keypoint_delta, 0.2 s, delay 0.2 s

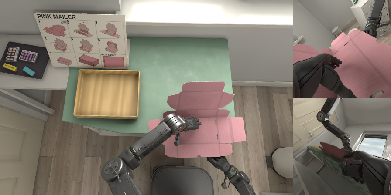R 315 1122 8, -68 46 57, -35 -89 30, 0, tips 27 65 79, 24 92 102, 5 34 54, -8 32 50, -19 31 46. L 200 1016 141, -2 100 3, -99 -2 -17, 81, tips 13 11 103, 18 -90 104, 4 -90 105, -10 -90 102, -23 -86 87. Base. Camera 1829, 0 96 28, 100 0 0

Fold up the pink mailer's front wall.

R500474499501503498501503498t500500501i500499500m500500500r500500500l500500500 L515527506500500502500500502t500500500i500500500m500500500r500500500l500497499 B500500500
